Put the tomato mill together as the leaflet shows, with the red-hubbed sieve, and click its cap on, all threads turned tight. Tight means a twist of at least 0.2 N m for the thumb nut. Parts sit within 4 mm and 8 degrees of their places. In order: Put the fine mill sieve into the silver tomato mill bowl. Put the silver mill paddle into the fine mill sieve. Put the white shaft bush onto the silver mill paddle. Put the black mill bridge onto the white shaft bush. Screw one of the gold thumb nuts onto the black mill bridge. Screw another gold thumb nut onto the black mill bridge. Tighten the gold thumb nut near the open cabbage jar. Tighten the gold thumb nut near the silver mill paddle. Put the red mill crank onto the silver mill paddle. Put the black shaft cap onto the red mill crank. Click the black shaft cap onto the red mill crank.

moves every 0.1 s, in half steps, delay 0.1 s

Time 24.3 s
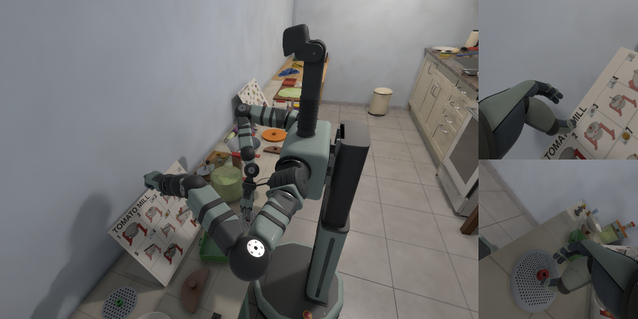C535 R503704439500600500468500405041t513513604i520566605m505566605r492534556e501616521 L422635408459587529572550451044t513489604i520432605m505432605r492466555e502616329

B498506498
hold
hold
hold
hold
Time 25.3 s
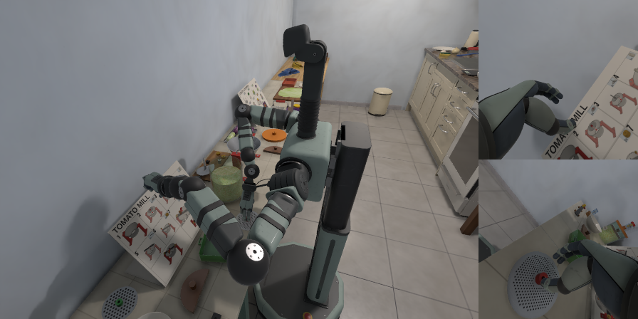C535 R503704437500600500468500405041t513513604i520566605m505566605r492534556e501616520 L422635407459587529571550451044t513489604i520432605m505432605r492466555e502616327

hold
B500502499
B500503499
hold
hold
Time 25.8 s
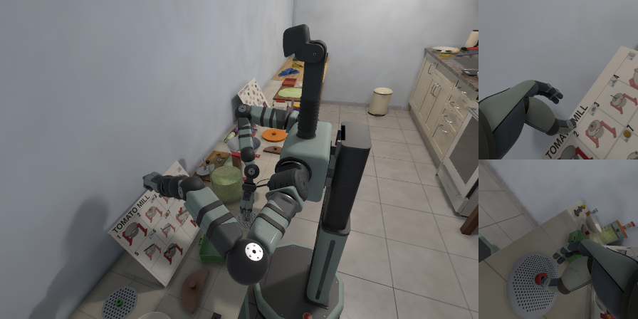C535 R502704437500600500468500405041t513513604i520566605m505566605r492534556e501616519 L421635406459587529571550451044t513489604i520432605m505432605r492466555e501616327

hold
hold
R500496500500506500500
R500494498500514500500
R498490498500522500500
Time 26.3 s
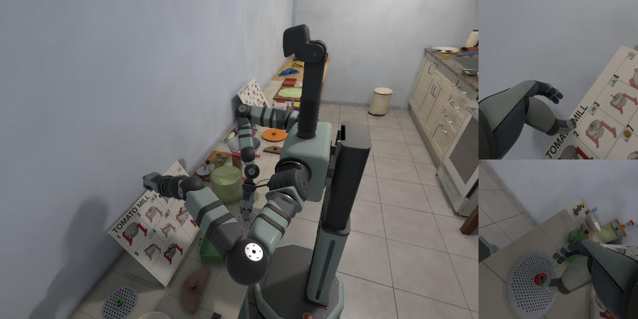C535 R502704437500600500461500408041t513513604i520566605m505566605r492534556e501616518 L421635407459587529571550451044t513489604i520432605m505432605r492466555e501616327

R498488498500526500500
R498488498500528500500
R498492498500526502500
R498504500500516502500
R500516502500506500500
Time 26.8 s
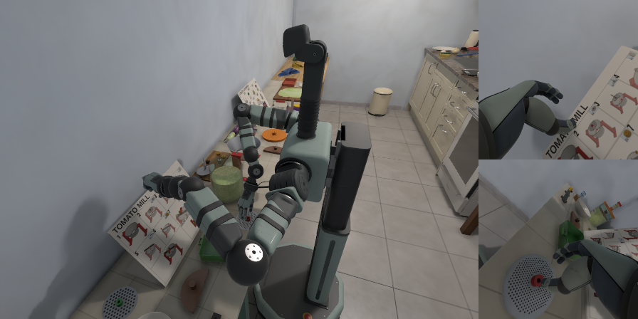C535 R501702436499600500444500417041t513513604i520566605m505566605r492534556e500613514 L421635406459587529571550451044t513489604i520432605m505432605r492466555e501616327

R502516502
L502498502
hold
hold
hold
R502508512
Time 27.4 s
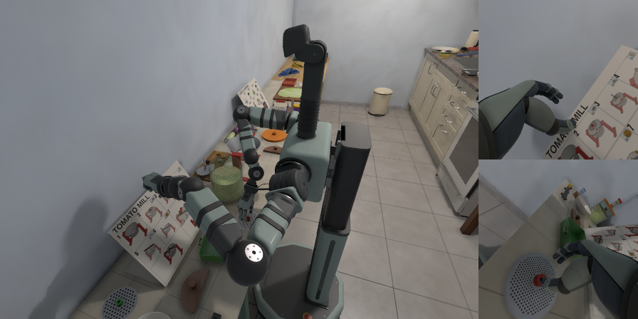C535 R501705436500600500444500417041t513513604i520566605m505566605r492534556e500615514 L421635406459587529571550451044t513489604i520432605m505432605r492466555e501616327

R502520522
R502526522
R501526514
R501522506
R502518502e502526508
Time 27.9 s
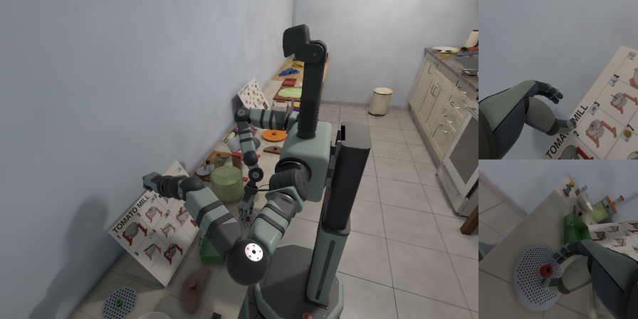C535 R501711440500600500444500417041t513513604i520566605m505566605r492534556e501621518 L421635407459587529571550451044t513489604i520432605m505432605r492466555e501616327

R502512500e504524507
R502508502e499512504
R502504502e500502498
hold
hold
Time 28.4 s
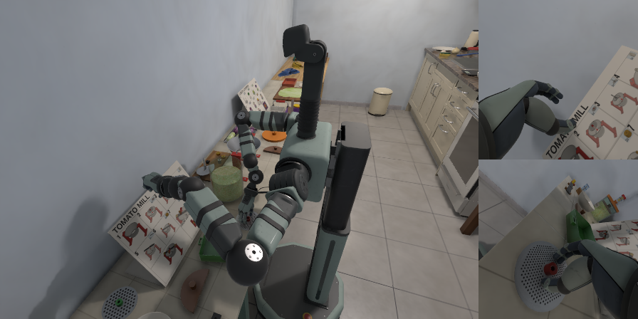C535 R501713440500600500444500417041t513513604i520566605m505566605r492534556e501624519 L421635407459587529571550451044t513489604i520432605m505432605r492466555e501616327

hold
Rt500504500i500497500m500497500
Rt500507500i500493500m500493500
Rt500510500i500490500m500490500
Rt500511500i500489500m500489500
Rt500503500i500499500m500499500
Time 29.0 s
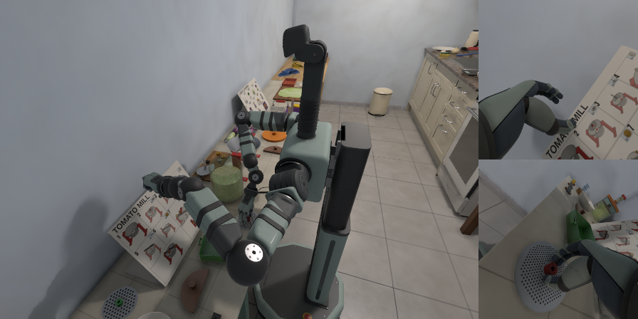C535 R501713440500600500444500417022t513522605i520556605m505557605r492534556e501624519 L421635406459587529571550451044t513489604i520432605m505432605r492466555e501616327

Rt500507498i500498499m500498499r500500498
Rt501510497i499497499m500497498
Rt501512497i499493499m500493498r500500497
hold
Rt500507498m500497499r500500498
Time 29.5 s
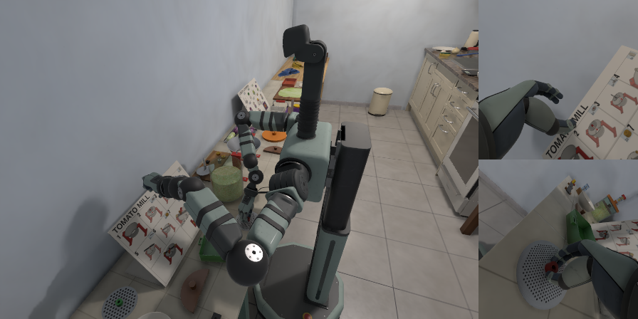C535 R501713440500600500444500417015t513526604i520555605m505554604r492534553e501624519 L421635406459587529571550451044t513489604i520432605m505432605r492466555e501616327

Rt500505499i500496499m500498500r500500498
Rr500500498
Rr500500498
Rt501508498i499495499m500497499r500500498
hold
Rr500501498
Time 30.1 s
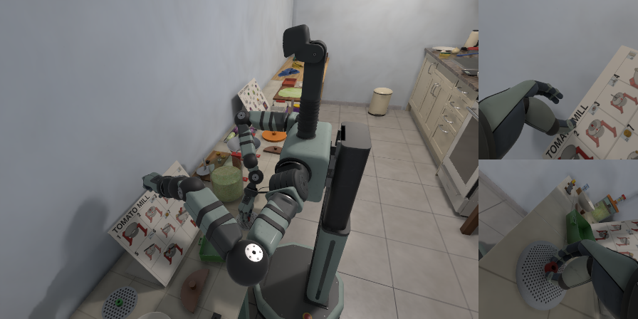C535 R501713440500600500444500417016t513526604i520554605m506554605r492534549e501624519 L421635406459587529571550451044t513489604i520432605m505432605r492466555e501616327

hold
R502492502
R502476502
R502454500r500501499
R502434500
R504414499
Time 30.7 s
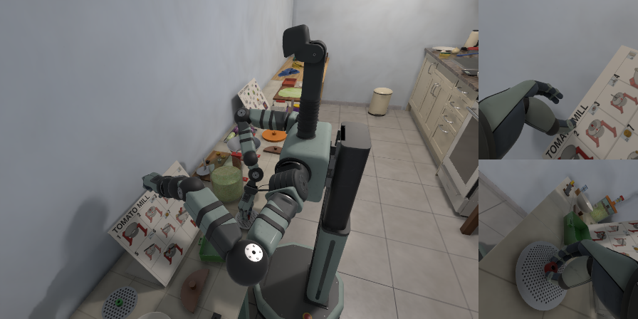C535 R501704440500600500444500417016t513526604i520554605m506554605r492536547e501615518 L421635407459587529571550451044t513489604i520432605m505432605r492466555e501616327

R504400499t501510497i499494498m499496499r500501499
R504394501t501511497i499493498m499495499
R502392502t501512497m500495498e539408511
R502394510e550418527
R503398526498498500500e562428547
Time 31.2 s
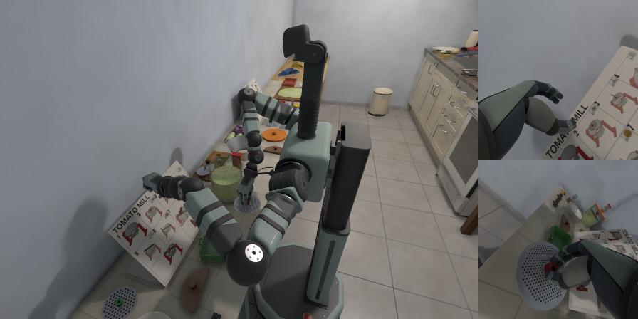C535 R501680440500600500444500417015t513526604i520554605m505553605r492537547e510590520 L421635406459587529571550451044t513489604i520432605m505432605r492466555e501616327

R502410549498494500500e574452573
R500428573500490500500
R500448592500486500500
R500464600500486500500
R500478604500486500500
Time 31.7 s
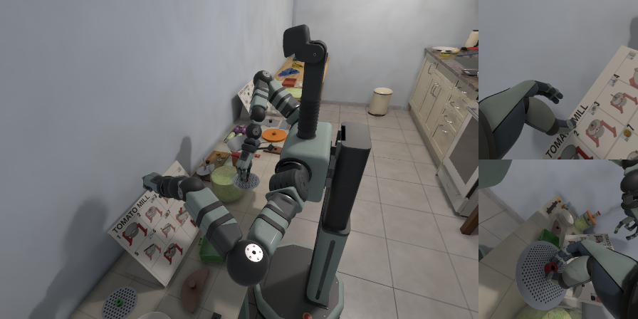C535 R500660458499600499451499413015t513526604i520554605m506553605r492537546e533585544 L421635407459587529571550451044t513489604i520432605m505432605r492466555e501616327

R501488606500486500500
R499492606500486500500
R499496606502486500500e575546550
R499498606502486500500
R499500606500486500500
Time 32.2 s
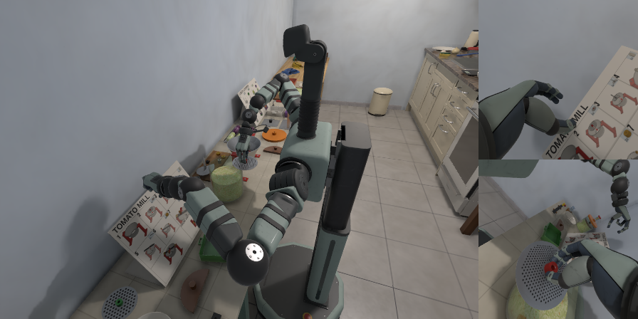C535 R500658489500600499464499407015t513526604i520554605m506553605r492537547e556597560 L421635407459587529571550451044t513489604i520432605m505432605r492466555e501616326

R499500608500484500500
R499498608502484500500
R499498606502486500500
R498498604502486500500
R498502604502486500500
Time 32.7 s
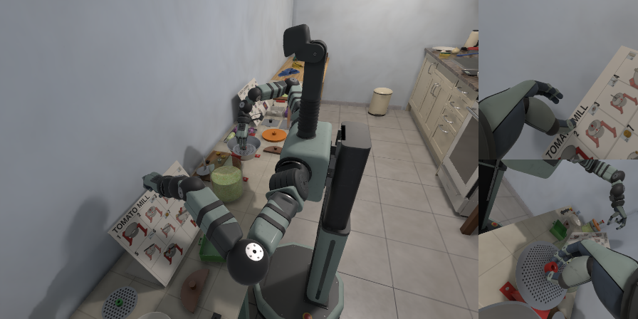C535 R499658518500600499476499403015t513526604i520554605m506553605r492537546e566601563 L421635407459587529571550451044t513489604i520432605m505432605r492466555e501616327

R499506606502484500500
R498514604502484502500
R498526600504486501500e462488491
R497542586504488499500
R498558564502490500500
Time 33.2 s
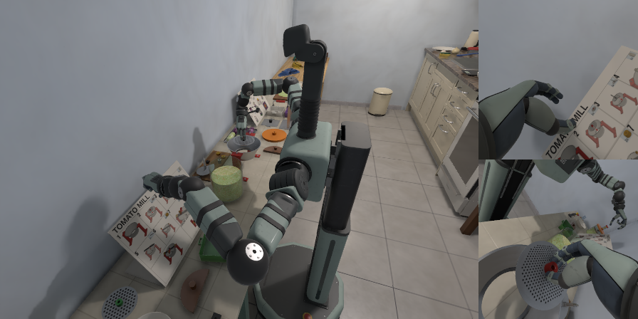C535 R499663543500600499488499401015t513526604i520554605m506553605r492537546e560599562 L421635407459587529571550451044t513489604i520432605m505432605r492466555e501616327

R500558539
R502548518
R501528504
hold
R502500498
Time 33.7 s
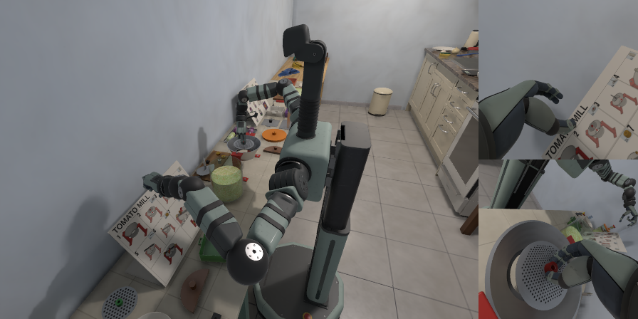C535 R498675550500600499491499400015t513526604i520554605m506553605r492537546e556602562 L421635407459587529571550451044t513489604i520432605m505432605r492466555e501616326

hold
hold
hold
hold
R501498496
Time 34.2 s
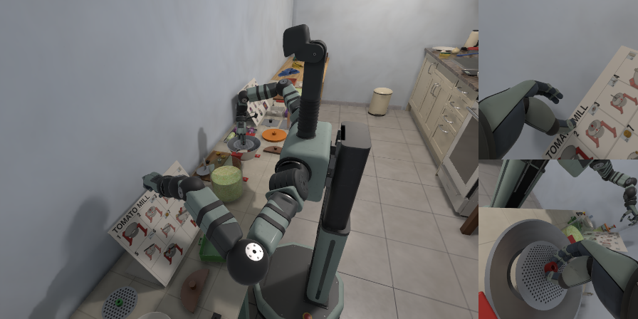C535 R498675550500600499491499400015t513526604i520554605m506553605r492537546e556602562 L421635407459587529571550451044t513489604i520432605m505432605r492466555e501616327

hold
hold
hold
R503518495502500498500
R502538491501500496500
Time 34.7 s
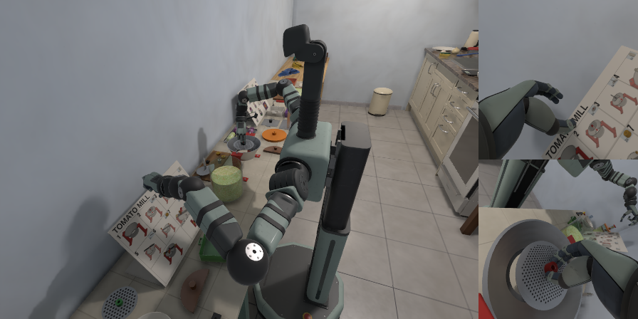C535 R498676550500600500491500400015t513526604i520554605m506553605r492537546e556602562 L421635407459587529571550451044t513489604i520432605m505432605r492466555e501616327

R502546491501500496500
R501542494502500498500
R503536495502500498500
R503530495
R502524498
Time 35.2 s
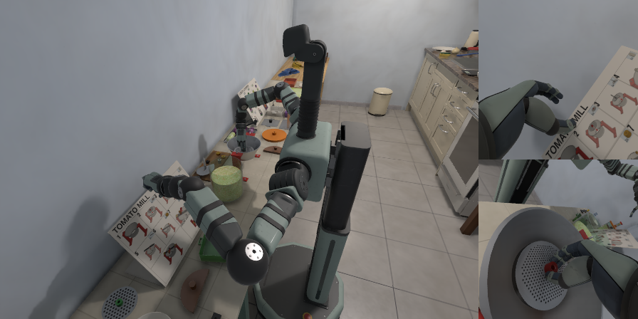C535 R499687548504600501492501400015t513526604i520554605m506553605r492537546e553607563 L421635407459587529571550451044t513489604i520432605m505432605r492466555e501616327

R502520500
R502510500
Rt502512497i499492498
hold
hold
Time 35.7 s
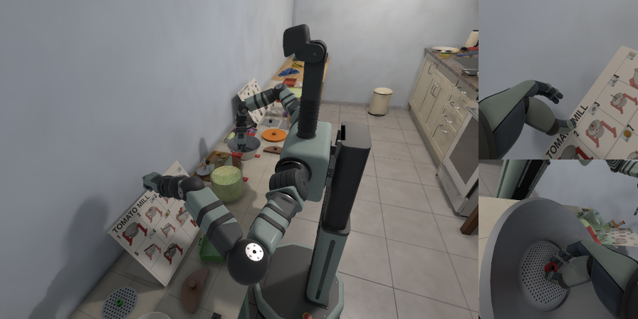C535 R499691548504600501492501400015t513526605i520554606m506553604r492537546e552608563 L421635407459587529571550451044t513489604i520432605m505432605r492466555e501616326

Rt501506498i499496499m500498499
Rt499500500i499500500m500500501
Rt500499500i500501500m500501500
Ri500501500
Rt500499500i500501500m500501500
Ri500501500m500502500
R502500500t500495500i500505500m500506500
Rt500494500m500506500r500499504
Rt500495500m500504501
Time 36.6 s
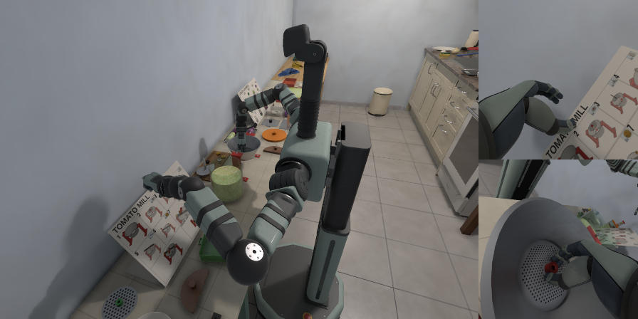C535 R499691548504600501492501400026t513521605i520559606m506559605r492536547e552608563 L421635407459587529571550451044t513489604i520432605m505432605r492466555e501616327

Rr500499504
Rr500499504
Rr500499504
Rr500499504
hold
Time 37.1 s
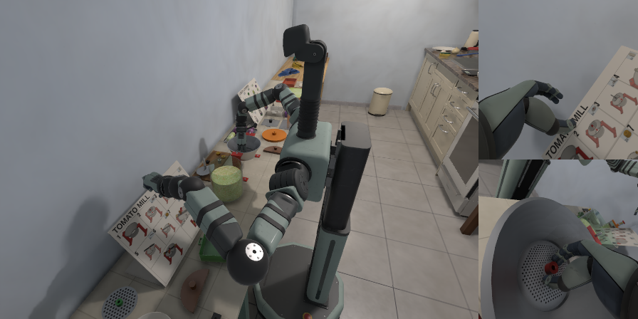C535 R499691548504600501492501400030t513518605i520560606m506560606r492534555e552608563 L421635407459587529571550451044t513489604i520432605m505432605r492466555e501616327

hold
R502480500
R500460500
R495436497500502500500
R488420492500506500500e503474493
R463418487500516500500
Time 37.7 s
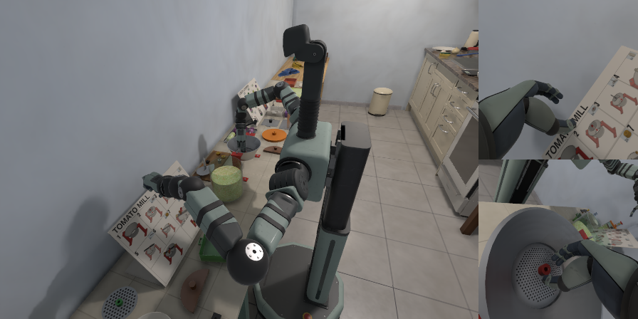C535 R497678547503600501490501401030t513518605i520560606m506560606r492534555e554603562 L421635407459587529571550451044t513489604i520432605m505432605r492466555e501616326

R435430482500526500500
R414450476500532502500
R407472472500536502500
R405490472498538502500
R405500474498538502500
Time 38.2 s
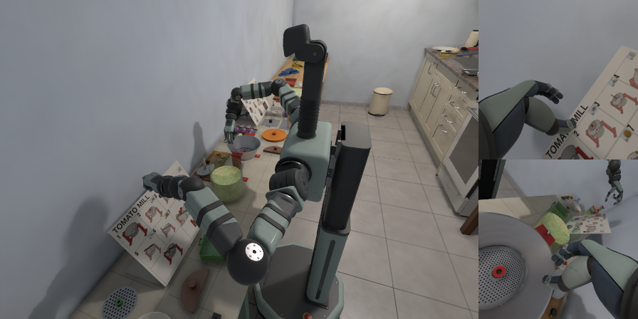C535 R474667541503600500461501408030t513518605i520561606m506560606r492534555e545601559 L421635407459587529571550451044t513489604i520432605m505432605r492466555e501616327

R405506474500538502500
R405510474501538504500
R405516474501538504500e440526473
R409524475501536504500e437534470
R424540478500530502500
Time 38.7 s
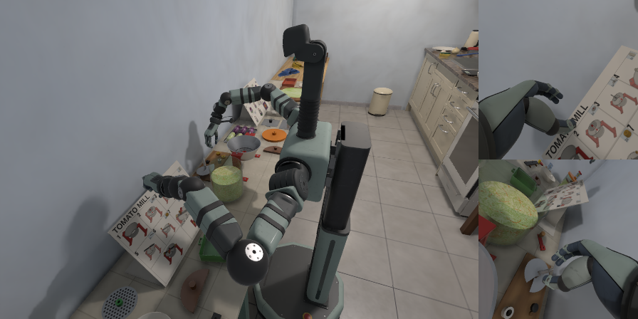C535 R451670535501600500434501425030t513518605i520561606m506560606r492534555e530607553 L421635407459587529571550451044t513489604i520432605m505432605r492466555e501616326

R444554485500524502500
R470552492500514502500
R491538498
R502520502
hold
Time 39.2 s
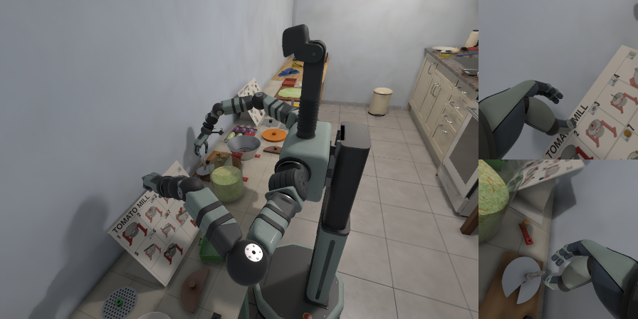C535 R440682532501600500424500435030t513518605i520561606m506560606r492534555e524614549 L421635407459587529571550451044t513489604i520432605m505432605r492466555e501616326

hold
hold
R500516500
R498534502502498502500
R498542502
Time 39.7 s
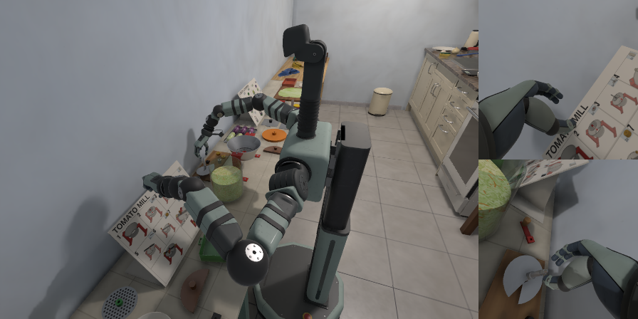C535 R440687532500600501425500434030t513518605i520561606m506560606r492534555e523616549 L421635407459587529571550451044t513489604i520432605m505432605r492466555e501616326

R500540502
R502534500
R502524500
R502516502
R504512501
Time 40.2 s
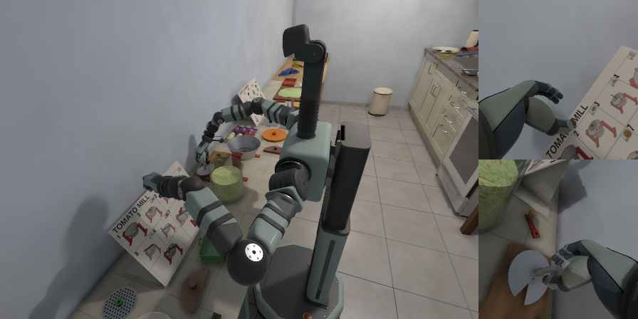C535 R439694532500600501425500434030t513518605i520561606m506560606r492534555e521620548 L421635407459587529571550451044t513489604i520432605m505432605r492466555e501616326

R504506499
hold
R502498500
Rt500505500i500495500m500495500
Rt500506500i500494500m500494500
Rt500506500i500494500m500494500
Rt500505500i500493500m500494500
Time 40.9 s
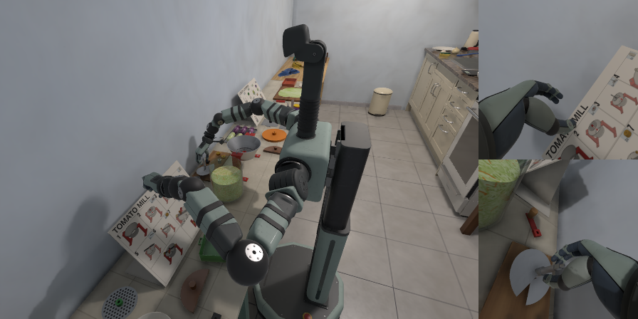C535 R439695532500600501425500434021t513522605i520556606m506556606r492534555e521621548 L421635407459587529571550451044t513489604i520432605m505432605r492466555e501616326

Rt500505500i500493500m500494500
Rt500505500i500493500m500494500
Rt500505499i500493499m500493499
Rt500506499i500493499m500493499
Rt500501499i499498499m500494499
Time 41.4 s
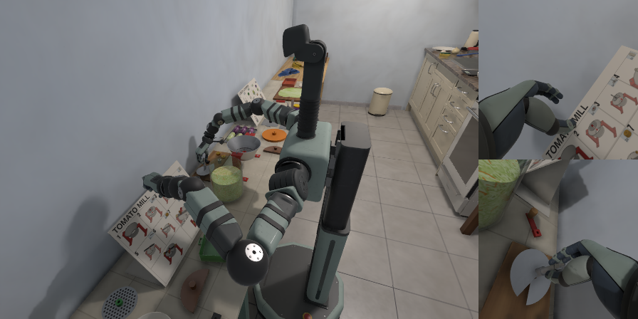C535 R439695532500600501425500434007t513528605i521548606m506547606r492534555e521621548 L421635407459587529571550451044t513489604i520432605m505432605r492466555e501616326

Rt500505499i498497499m500499499
Rt501509497i498496498m499499498r500500498
Rm499500499
Ri499495498m499498499r500500498
Ri499494498r500500498
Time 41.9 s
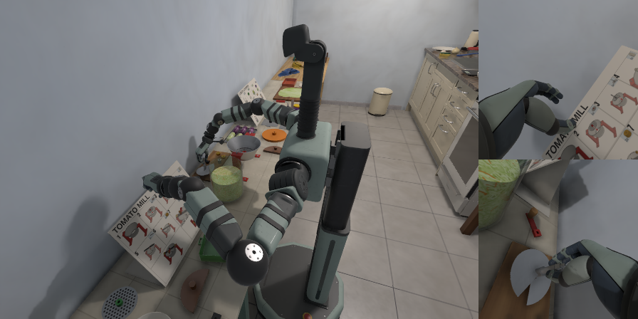C535 R439695532500600501425500434005t512529604i520547606m505546605r492534553e521621548 L421635407459587529571550451044t513489604i520432605m505432605r492466555e501616326

Rt501507498m500497499r500500498
hold
Rr500500498
R502490500
R502474500
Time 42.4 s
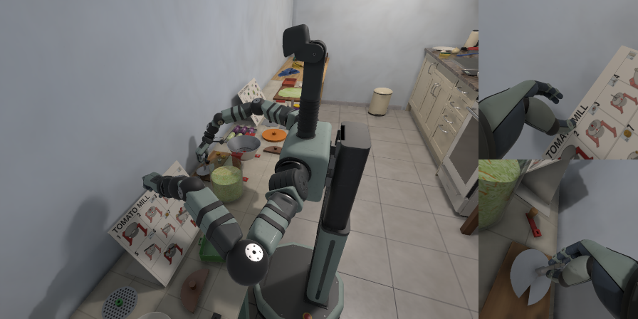C535 R439695532500600501425500434004t512529604i521547606m505545605r492534551e521620548 L421635407459587529571550451044t513489604i520432605m505432605r492466555e501616326

R504452499m500499499r500501498
R504430501
R506414501t501508498i498493498m500498499
R511402502t501509497r500501499e510456500
R525398505t502510497i498492497m500497499r500501499
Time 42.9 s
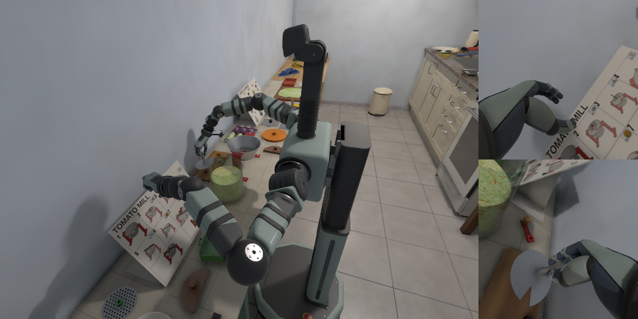C535 R440676533500600501425500434004t512529604i520547606m505545605r492535549e524610549 L421635407459587529571550451044t513489604i520432605m505432605r492466555e501616326

R545404509
R564416516498502500500r500500499
R580430521r500500499
R590444523500502498500
R596454524500502498500
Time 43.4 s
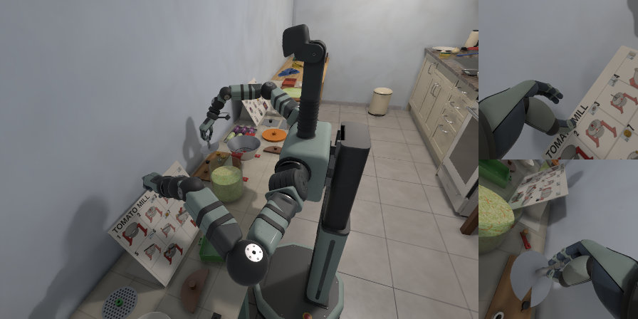C535 R455657536499600500424500435003t512530604i521547606m505545605r492536547e542600557 L421635407459587529571550451044t513489604i520432605m505432605r492466555e501616326

R599464525500502500500e586506532
R601472525500502500500
R603482526
R605492526500502498500
R598514523
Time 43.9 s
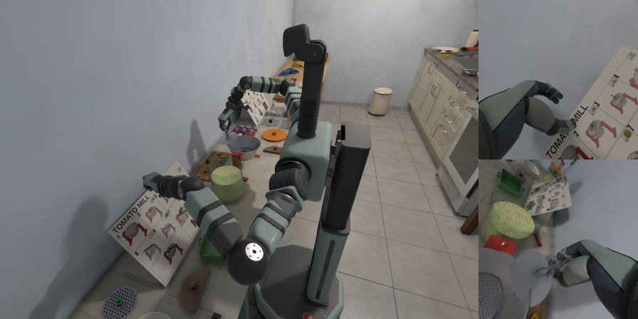C535 R481649543499600501423500437003t512530604i521547606m505545605r492536547e568605564 L421635407459587529571550451044t513489604i520432605m505432605r492466555e501616326

R588540521500502500500
R564560516
R535570509
R513562502500500498500
R504544499
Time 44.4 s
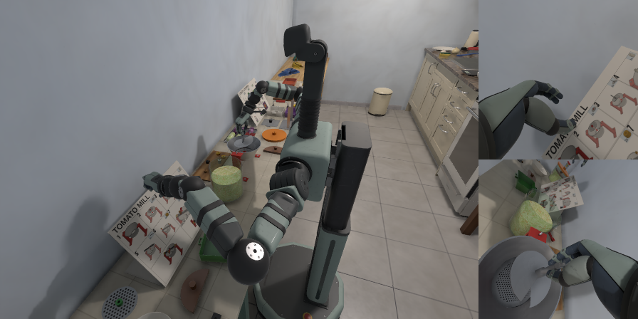C535 R498664547500600500422500438003t512530604i521547606m505545605r492536547e581616566 L421635407459587529571550451044t513489604i520432605m505432605r492466555e501616327

R502524498
R502508498
hold
hold
hold
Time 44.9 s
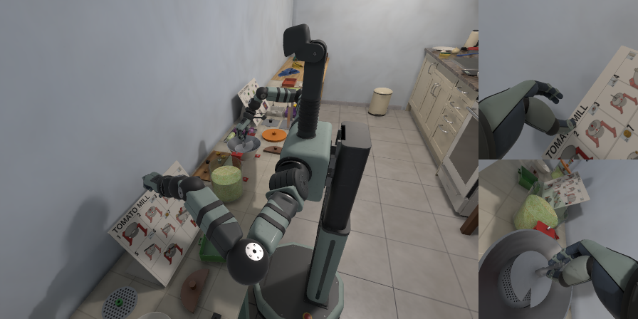C535 R498668547500600500422500438003t512530604i521547606m505545605r492536547e582617566 L421635407459587529571550451044t513489604i520432605m505432605r492466555e501616327

R502500502496506503500
R503502504493510505500
R505502503491510506500
R504500501493506505500t504510497i498492497
R502500500495504503500
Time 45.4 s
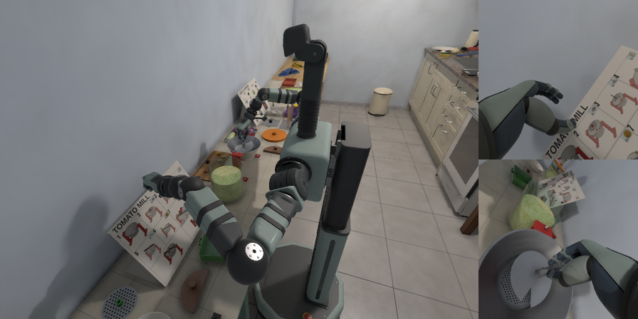C535 R499669548497600495418495443003t512530604i521547606m505545605r492536547e585620565 L421635407459587529571550451044t513489604i520432605m505432605r492466555e501616327

R502498500498502502500
R502498500
hold
hold
R502508498500496500500
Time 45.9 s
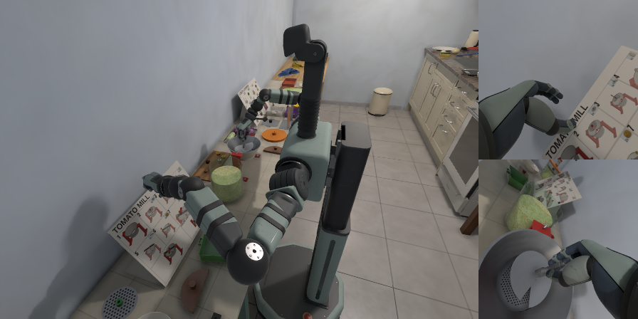C535 R499669548495600494418493444003t513529604i521547606m505544605r492536547e586620565 L421635407459587529571550451044t513489604i520432605m505432605r492466555e501616327

R502516498500492500500
R500518500
R500516500
R502516500
R502514500500500500500
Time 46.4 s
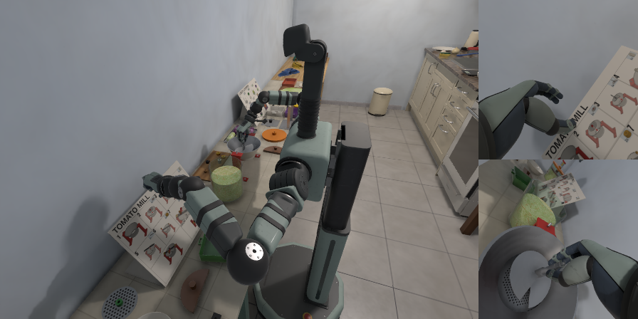C535 R498674548496600494420493441003t513529604i521547606m505544605r492536547e585621565 L421635407459587529571550451044t513489604i520432605m505432605r492466555e501616327

hold
hold
hold
R502500498t501505499i499495499m500499500
Rt500501500i500499500m500499500
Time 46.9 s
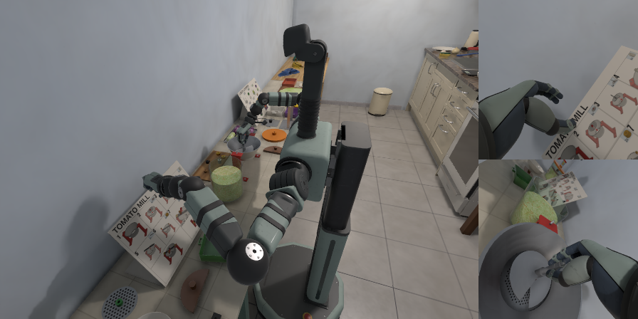C535 R498675548496600494420493441004t513529604i521547606m505544605r492536547e585621565 L421635407459587529571550451044t513489604i520432605m505432605r492466555e501616327

Rt500499500i500501500m500501500
hold
Rt500499500i500501500m500502500
Rt500499500i500501500m500502500
Rt500495500i500505499m500506500
R504498499t500493499i499508499m500509500r500499504
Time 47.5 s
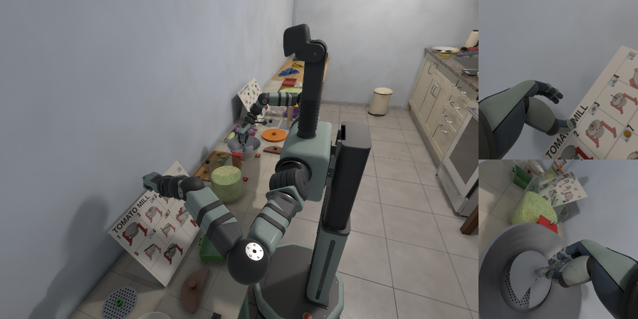C535 R498675548496600494420493441009t513526605i521549606m505547605r492536547e585621565 L421635407459587529571550451044t513489604i520432605m505432605r492466555e501616327

Rt500495499i499506499
Rt500498500r500500505
Rt500501500r500499505
hold
Rr500499503
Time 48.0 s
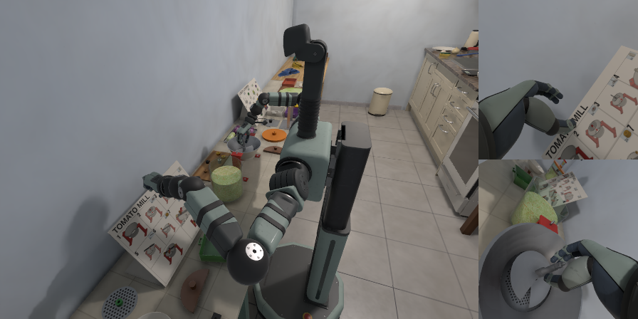C535 R498675548496600494420493441020t513522604i520555605m505555605r492535553e585621565 L421635407459587529571550451044t513489604i520432605m505432605r492466555e501616327

hold
hold
R502482500
R502460500t500497500i500503500m500503500
R500436498500504500500t500494500i500506500m500507500
R496424499500510500500t500491500i500509500m500509500
